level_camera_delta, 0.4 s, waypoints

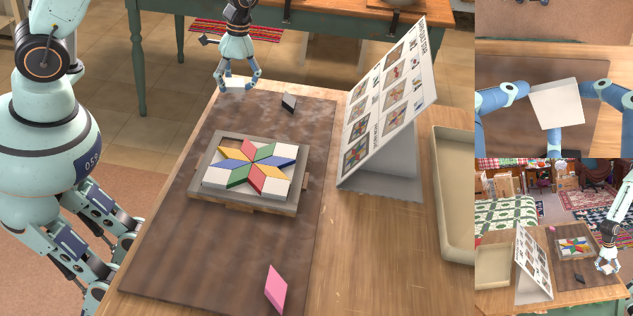R 14 695 1216, -4 100 -5, 66 7 75, 62, tips 0 -40 142, 33 19 141, -33 20 141. Base. Camera 750, 2 62 79, 100 -4 0

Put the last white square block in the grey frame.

R499483399497447501485t500503500i497498500m503498499 B500500500
